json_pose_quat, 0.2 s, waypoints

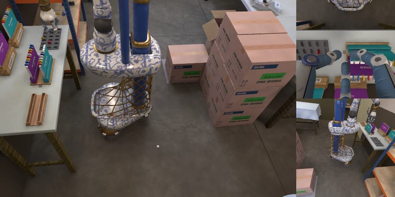R 368 -42 1002, -1 -1 -100, 49 87 -1, 20, tips 0 -18 146, 15 9 146, -16 9 147. Base. Camera -30 1180 1915, -11 -58 -80, -99 11 6
{"arm": {"position": [0.368, -0.042, 1.002], "rotation": [0.003, -0.255, -0.967, 0.005], "gripper": 0.020, "thumb": [0.000, -0.018, 0.146], "index": [0.015, 0.009, 0.146], "middle": [-0.016, 0.009, 0.147]}, "base": [0.000, 0.000, 0.000]}

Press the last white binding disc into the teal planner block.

{"arm": {"position": [0.368, -0.041, 1.003], "index": [0.016, 0.009, 0.146], "middle": [-0.016, 0.009, 0.146]}, "base": [-0.003, -0.001, 0.000]}
